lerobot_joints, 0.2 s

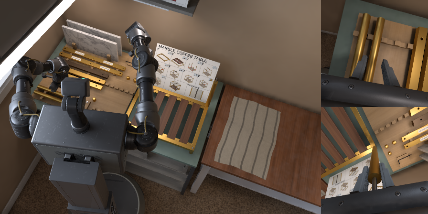R joints 96 -4 -126 28 -77 35 153, 688 -164 314, 0 0 -100, 48 88 0, 25. L joints 77 26 -120 72 -67 -21 37, 559 384 93, 10 41 -91, 97 -25 0, 35. Torso joints 868. Base. Camera -477 -314 1849, 49 1 -87, 11 -99 5
{"right_j1.pos": 95.8, "right_j2.pos": -4.1, "right_j3.pos": -126.4, "right_j4.pos": 28.0, "right_j5.pos": -76.9, "right_j6.pos": 35.1, "right_j7.pos": 153.0, "right_grip.pos": 23, "left_j1.pos": 77.1, "left_j2.pos": 26.4, "left_j3.pos": -120.3, "left_j4.pos": 72.1, "left_j5.pos": -67.0, "left_j6.pos": -21.0, "left_j7.pos": 37.1, "left_grip.pos": 32, "t1.pos": 868.0, "forward.pos": 0.0, "left.pos": 0.0, "turn_left.pos": 0.0}

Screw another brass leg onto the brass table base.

{"right_j1.pos": 94.2, "right_j2.pos": -6.1, "right_j3.pos": -125.2, "right_j4.pos": 21.8, "right_j5.pos": -80.1, "right_j6.pos": 34.3, "right_j7.pos": 165.3, "right_grip.pos": 16, "left_j1.pos": 77.1, "left_j2.pos": 26.4, "left_j3.pos": -120.3, "left_j4.pos": 72.2, "left_j5.pos": -67.1, "left_j6.pos": -21.0, "left_j7.pos": 37.2, "left_grip.pos": 32, "t1.pos": 868.1, "forward.pos": 0.1, "left.pos": 0.0, "turn_left.pos": 0.0}
